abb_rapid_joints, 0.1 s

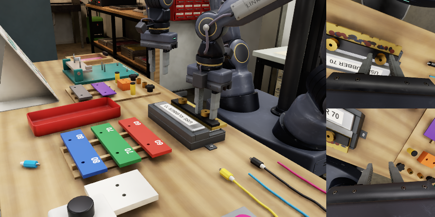R joints -3 1 7 116 -21 68 168, 341 -223 975, 0 0 -100, 51 -86 0, 38. L joints -26 23 13 114 -24 59 -111, 337 37 925, 0 0 -100, -26 97 0, 38. Torso joints 446. Base. Camera 786 613 1243, -44 -80 -40, -88 48 1
T_ROB_R: MoveAbsJ [-3.0,1.0,6.9,115.8,-21.2,68.3,168.0], vmax, fine, tool0;
T_ROB_R: g_MoveTo 37.9;
T_ROB_L: MoveAbsJ [-26.0,22.9,13.1,114.1,-24.5,58.9,-110.8], vmax, fine, tool0;
T_ROB_L: g_MoveTo 38.0;
Set_torso [446.1];
Set_base [0.0,0.0,0.0];

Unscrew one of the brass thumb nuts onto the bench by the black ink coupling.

T_ROB_R: MoveAbsJ [-3.1,1.0,7.0,115.8,-21.2,68.4,168.0], vmax, fine, tool0;
T_ROB_L: MoveAbsJ [-22.0,23.3,18.0,114.0,-26.3,59.8,-139.8], vmax, fine, tool0;
Set_base [0.0,-0.1,0.0];
